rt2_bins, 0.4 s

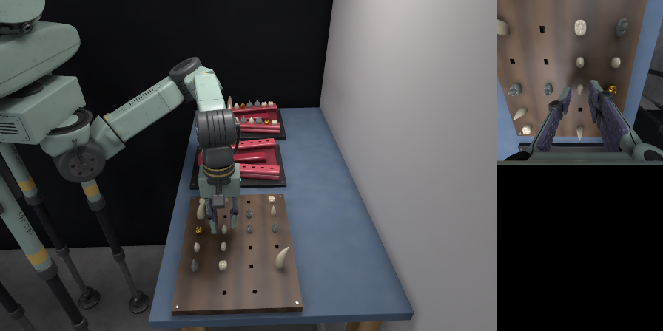R 632 -110 36, 0 0 -100, -99 -17 0, 30. Camera 770 -622 584, -12 80 -59, 99 14 -1

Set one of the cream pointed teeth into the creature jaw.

0 128 128 116 128 128 128 255
